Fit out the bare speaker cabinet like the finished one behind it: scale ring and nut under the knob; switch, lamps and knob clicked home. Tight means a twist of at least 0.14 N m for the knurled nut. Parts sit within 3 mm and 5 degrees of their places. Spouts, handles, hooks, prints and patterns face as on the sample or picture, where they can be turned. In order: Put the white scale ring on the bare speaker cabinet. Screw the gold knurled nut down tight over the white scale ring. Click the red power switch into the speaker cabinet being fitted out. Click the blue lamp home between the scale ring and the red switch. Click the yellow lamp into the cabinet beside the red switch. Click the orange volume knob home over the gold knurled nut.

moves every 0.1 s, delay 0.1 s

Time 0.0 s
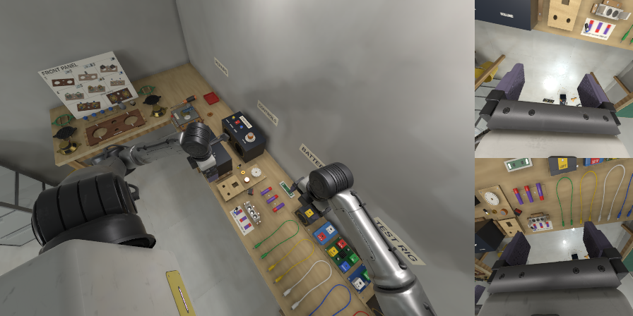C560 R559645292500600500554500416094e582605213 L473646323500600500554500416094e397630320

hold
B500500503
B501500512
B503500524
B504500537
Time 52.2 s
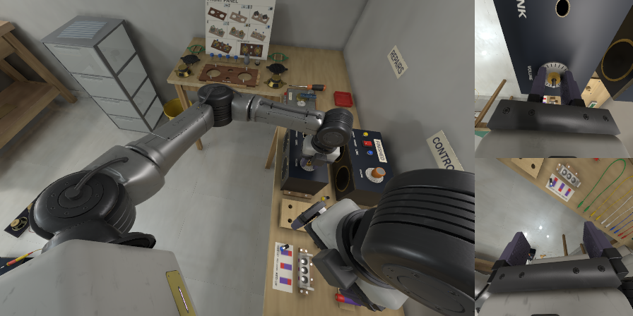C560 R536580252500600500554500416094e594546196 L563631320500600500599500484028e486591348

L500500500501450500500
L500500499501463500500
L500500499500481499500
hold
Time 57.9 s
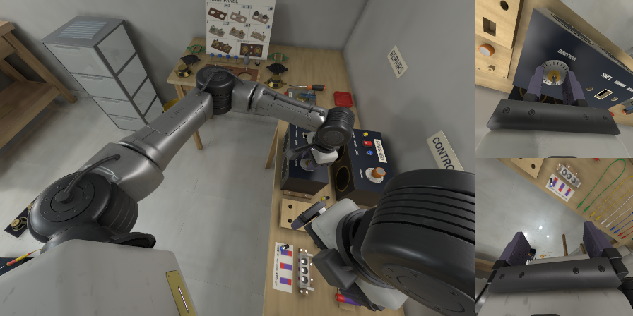C560 R536580252500600500554500416094e594546196 L563629320500600500486500599035e487579349

L500464500
L501473500
L500486500
L500495499
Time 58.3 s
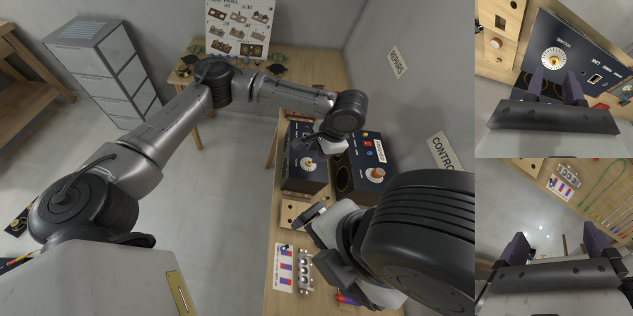C560 R536580252500600500554500416094e594546196 L563616320500600500486500599035e487574350

hold
L500500500
hold
B498501495
B493506480
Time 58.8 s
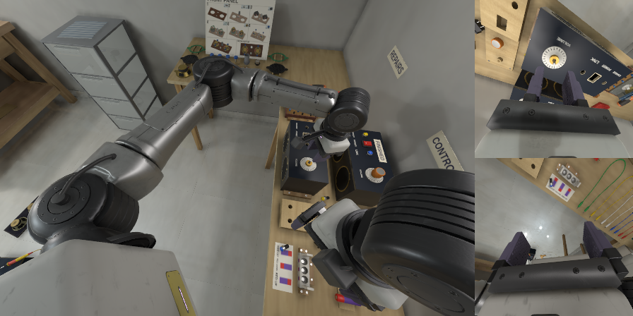C560 R536580252500600500554500416094e594546196 L563615320500600500486500599035e487573350

B488512463
B484515451
B483514453
B487510464
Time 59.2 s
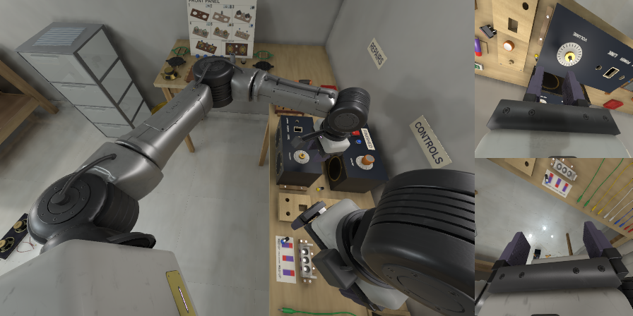C560 R536580252500600500554500416094e596547198 L563615320500600500486500599035e486573350

hold
hold
hold
hold
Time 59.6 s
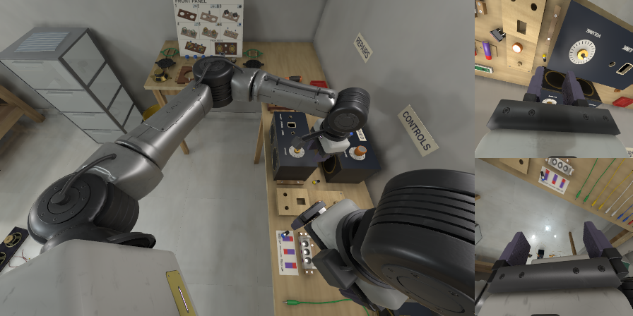C560 R536580252500600500554500416094e594547196 L563615320500600500486500599035e487573349

hold
hold
hold
R503504501501503501460
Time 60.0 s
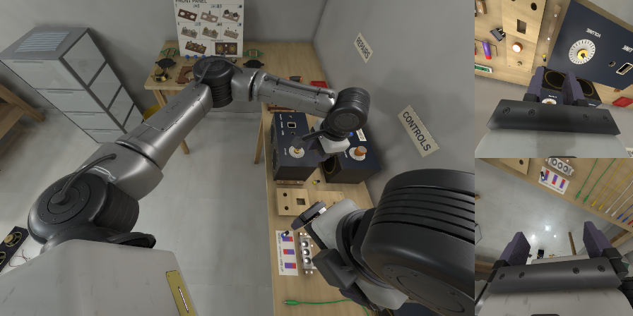C560 R536580252500600500554500416094e594546196 L563615320500600500486500599035e487573350

R506511503501508502460
R515525508503518504460
R523538513504527506460
R529548515504533507463
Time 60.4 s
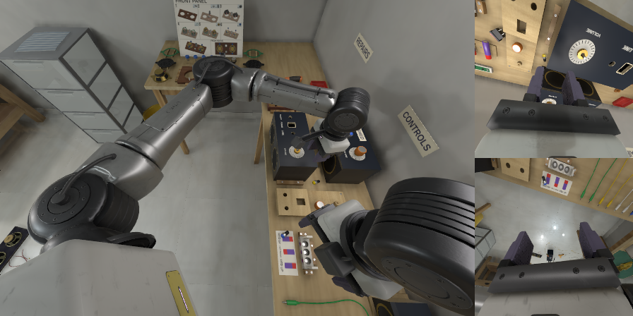C560 R541587255496600503538505408077e596550194 L563616320500600500486500599035e487573350

R532552517504535508500
R533554518503535509500
R534554518502534510500
R534554518502534511500
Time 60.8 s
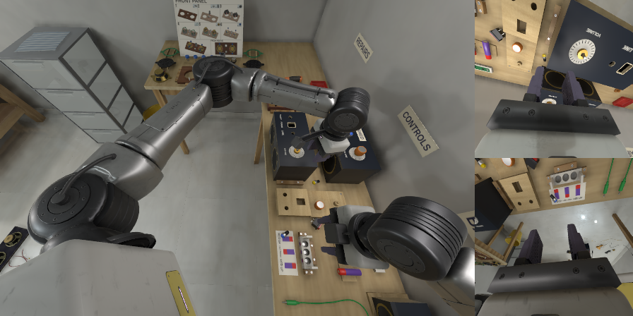C560 R554609262488599512489510401045e600566187 L563616320500600500486500599035e487573350

R535554518502535512500
R534553518501534512500
R533551518500531512500e496533496
R528544516499522509500e496524499
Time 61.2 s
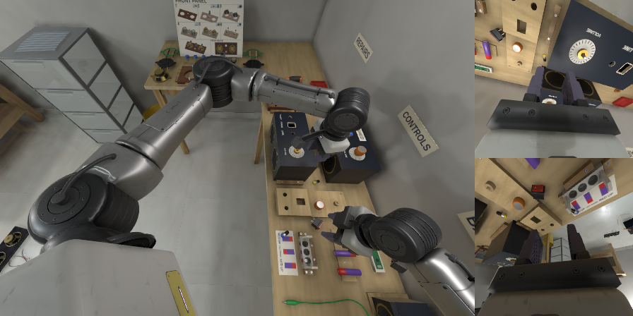C560 R568631269479595521442505418045e600583181 L563616320500600500486500599035e487573350

R521536513500513505500
R510524509500506502500
R503514505
R500505502
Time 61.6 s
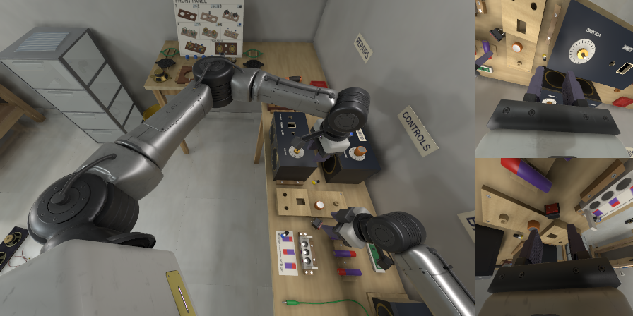C560 R575644274476594524429500430045e598592182 L563616320500600500486500599035e487573350

hold
hold
R499502501
R498505502
R497511503
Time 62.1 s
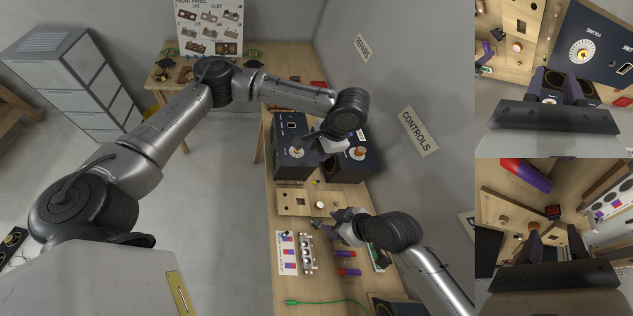C560 R575645274476594524429500430045e598593183 L563616320500600500486500599035e487573350

R496516504
R495521505
R494523506501500500500
R493522506
